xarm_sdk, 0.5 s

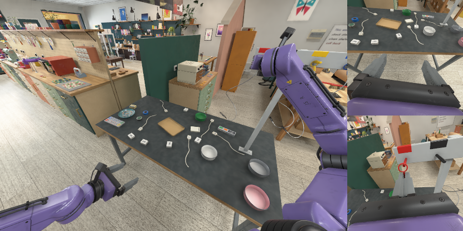R 517 -572 632, 71 -67 -23, -68 -73 0, 4. L 452 77 230, 49 -69 -53, -84 -53 -9, 94. Base. Camera 132 -29 753, 76 -27 -59, -34 -94 0
right.set_servo_cartesian([516.7, -572.0, 631.9, 179.2, -76.6, -42.3])
right.set_gripper_position(35)
left.set_servo_cartesian([451.9, 76.6, 230.0, -170.2, -57.7, -66.1])
left.set_gripper_position(850)
base.move(0.0, 0.0, 0.0)

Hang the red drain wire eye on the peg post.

right.set_servo_cartesian([548.6, -611.7, 620.6, 179.3, -76.8, -42.5])
right.set_gripper_position(0)
left.set_servo_cartesian([452.2, 76.4, 229.9, -170.2, -57.7, -66.1])
base.move(0.2, 0.0, 0.0)
